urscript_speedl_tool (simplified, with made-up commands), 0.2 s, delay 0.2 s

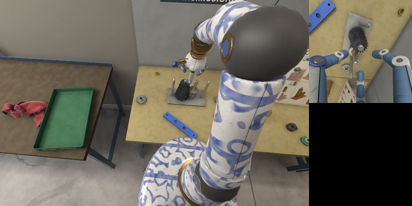R 174 557 485, 4 99 15, 30 -15 94, 59, tips 0 -38 146, 32 19 147, -32 19 146. Base. Camera 1453, 0 86 51, 100 0 0

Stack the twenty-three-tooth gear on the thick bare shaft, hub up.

speedl(in_tool([0.227, -0.082, 0.010, -0.40, 0.41, 0.03]), a=5)
rq_move(115)
set_thumb([0.000, 0.000, 0.000])
set_index([0.000, 0.000, 0.000])
set_middle([0.000, 0.000, 0.000])
set_base([0.000, 0.000, 0.00])
